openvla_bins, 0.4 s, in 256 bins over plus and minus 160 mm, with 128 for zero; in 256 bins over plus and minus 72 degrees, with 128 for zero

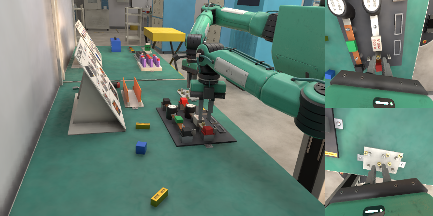R 138 -104 1284, -4 93 37, -55 -33 77, 18. L 143 28 906, -4 93 37, 100 5 -3, 18. Base. Camera 1229, 4 -93 -38

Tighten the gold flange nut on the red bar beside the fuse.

128 128 127 128 128 128 42 128 129 127 128 131 130 41 128 128 128
